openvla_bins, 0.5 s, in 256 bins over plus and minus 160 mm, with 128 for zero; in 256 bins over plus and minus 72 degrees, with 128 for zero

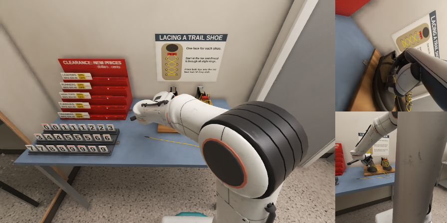R 9 -9 816, 45 40 79, 0 -89 45, 4, tips 24 48 155, 25 85 157, 9 62 105, -14 57 94, -30 56 84. Base. Camera 587, 0 -78 -63

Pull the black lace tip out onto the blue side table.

128 126 129 128 128 128 0 128 132 128 129 122 128 128 128 128 128 128 128 128 128 128 128 128 128
